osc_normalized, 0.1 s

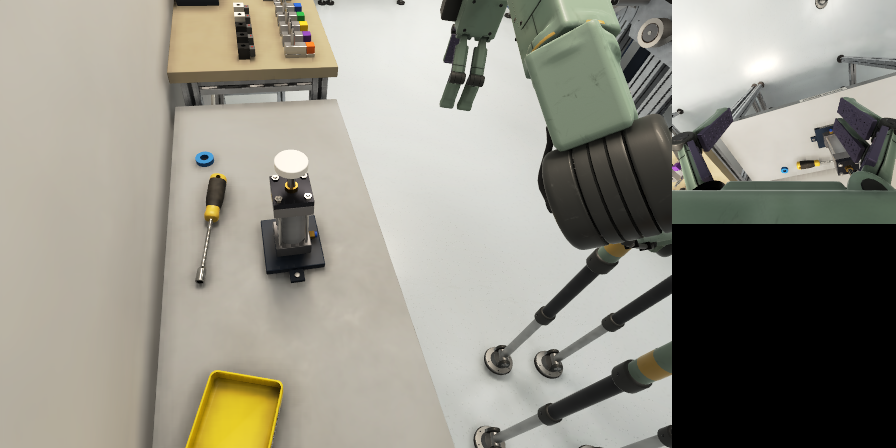R 555 -145 242, 0 0 -100, 0 100 0, 120. Base. Camera 703 447 584, 1 -63 -78, -99 -11 8

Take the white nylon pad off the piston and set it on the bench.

[0.000, 0.000, 0.000, 0.000, 0.000, 0.000, -1.00, 0.159, -0.083, 0.000]
